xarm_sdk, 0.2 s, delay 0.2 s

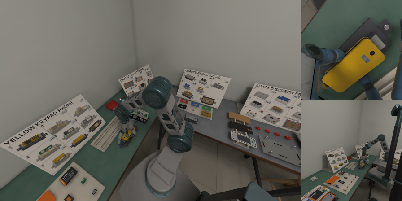R 409 -8 861, 0 0 -100, 92 39 0, 41, tips 0 -31 156, 110 0 149, 0 29 157, -110 0 149. Base. Camera 5 110 1556, 56 -47 -68, -64 -77 0
arm.set_servo_cartesian([409.1, -7.6, 861.3, 179.9, 0.1, 113.2])
arm.set_gripper_position(216)
arm.move_thumb(0.0, -30.7, 156.0)
arm.move_index(110.1, 0.0, 148.7)
arm.move_middle(0.0, 29.1, 156.8)
arm.move_ring(-110.0, 0.0, 148.7)
base.move(0.0, 0.0, 0.0)

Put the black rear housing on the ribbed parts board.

arm.set_servo_cartesian([409.1, -7.6, 870.7, 180.0, 0.1, 113.1])
arm.set_gripper_position(138)
arm.move_thumb(0.0, -4.1, 143.1)
arm.move_index(99.0, 0.0, 154.7)
arm.move_middle(0.0, -9.8, 132.8)
arm.move_ring(-98.9, 0.0, 154.8)
